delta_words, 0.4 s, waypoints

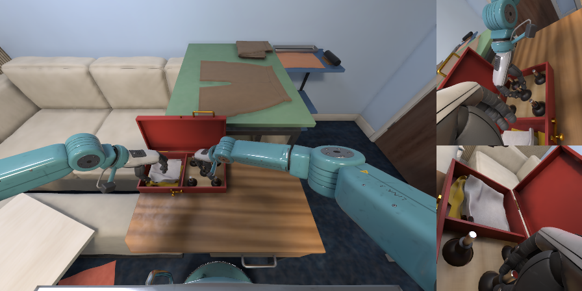R -60 599 375, 0 100 0, -77 0 64, 12, tips 15 33 124, 21 61 125, 4 58 125. L -217 489 283, 0 100 0, -77 0 -64, 40, tips 15 -19 124, 22 -74 125, 4 -74 126. Base. Head 0 50. Camera 1351, 0 77 64, 100 0 0

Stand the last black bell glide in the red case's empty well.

R down 3 tipaway 1 cw 1 close 12t500505499i500496498m500498499 L away 1 tipaway 0 close 1t500500500i500499500m500500500 B500500500
